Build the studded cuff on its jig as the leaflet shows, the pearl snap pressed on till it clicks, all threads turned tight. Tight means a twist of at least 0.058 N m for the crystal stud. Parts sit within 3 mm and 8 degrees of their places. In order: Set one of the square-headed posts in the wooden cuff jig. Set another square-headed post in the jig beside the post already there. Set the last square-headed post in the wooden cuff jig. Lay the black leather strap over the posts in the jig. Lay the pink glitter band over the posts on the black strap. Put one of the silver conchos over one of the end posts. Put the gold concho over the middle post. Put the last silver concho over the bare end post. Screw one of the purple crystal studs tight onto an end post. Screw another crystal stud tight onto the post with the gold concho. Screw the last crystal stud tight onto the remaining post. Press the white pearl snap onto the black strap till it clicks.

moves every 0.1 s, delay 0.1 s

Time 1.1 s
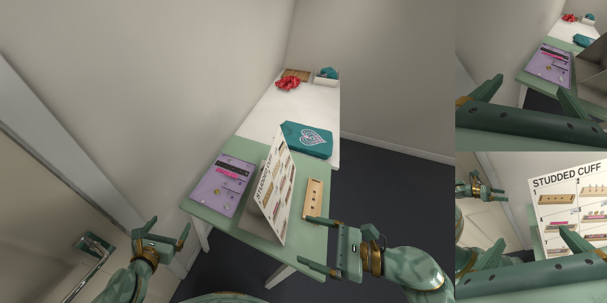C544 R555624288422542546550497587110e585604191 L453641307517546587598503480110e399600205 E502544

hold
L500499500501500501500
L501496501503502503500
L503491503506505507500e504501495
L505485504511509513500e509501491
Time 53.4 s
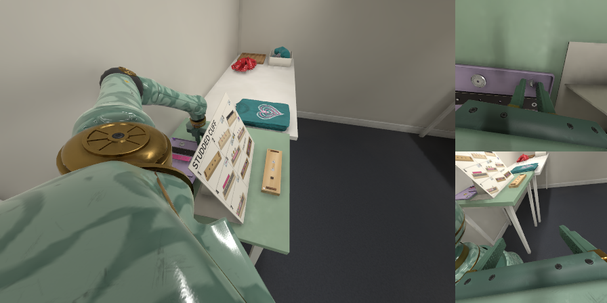C544 R571624208498543590600496504110e520583111 L470637400500600500592500461022e435542351 E560545

L500504499
L500505499
L500505500
L500505500
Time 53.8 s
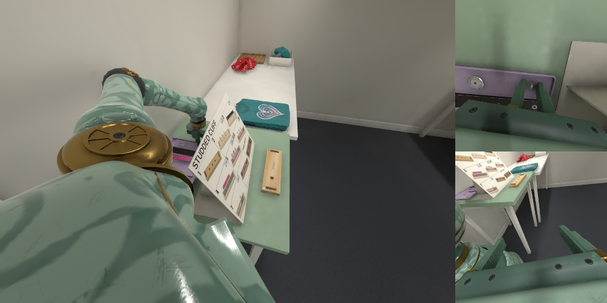C544 R571624208498543590600496504110e520583111 L470640400500600500592500461022e436542351 E560545

L500500500
hold
hold
hold
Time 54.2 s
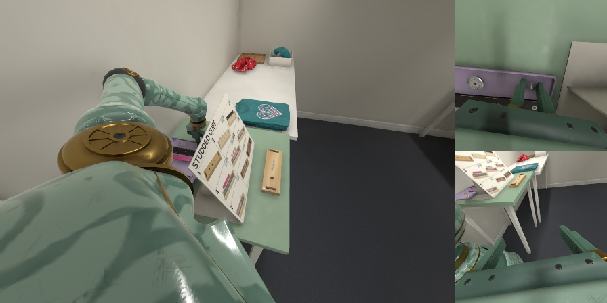C544 R571624208498543590600496504110e520583111 L470640400500600500592500461022e436542351 E560545

hold
hold
L500498500
L500496500
L500496500
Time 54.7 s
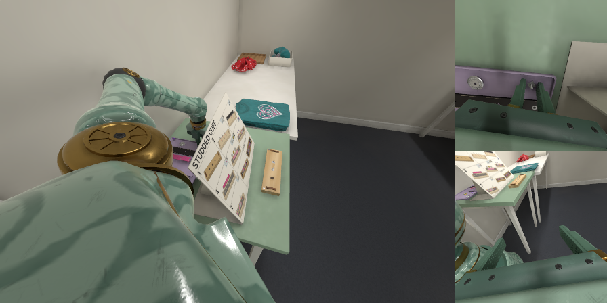C544 R571624208498543590600496504110e520583111 L470639400500600500592500461022e436542351 E560545

hold
hold
L500500500500500500478
hold
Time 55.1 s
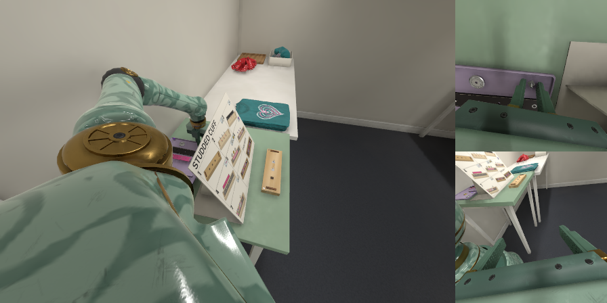C544 R571624208498543590600496504110e520583111 L470638400500600500592500461022e436542351 E560545

hold
hold
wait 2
L500486501501499500500
L500471505501498500500
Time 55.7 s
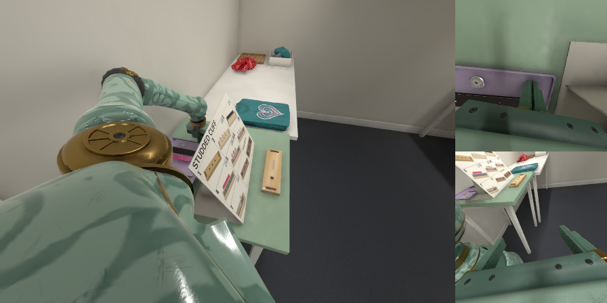C544 R571624208498543590600496504110e520583111 L470638400500600500592500461002e436542351 E560545

L499460518502496499500
L500456532503495497500
L504456541505498496500
L509457545506502496500
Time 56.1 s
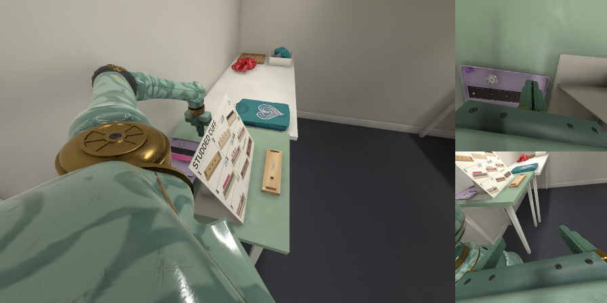C544 R571624208498543590600496504110e520584111 L470623408503600503594499466002e433540350 E560545

L514456545507506497500
L519456543507508498500
L526456539507509499500
L534458534506509500500
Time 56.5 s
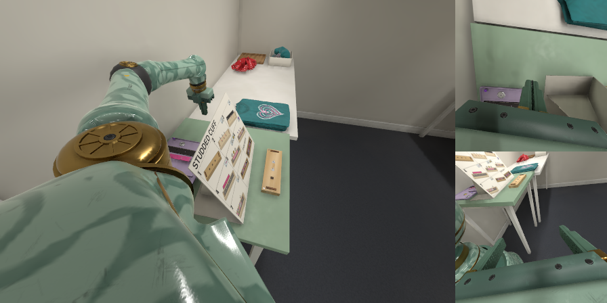C544 R571624208498543590600496504110e520583111 L476604426509599511591497459002e443540354 E560545

L542461524506509501500
L549465512505509502500e543485505
L553472496504508502500e525486502
L554479482503506503500
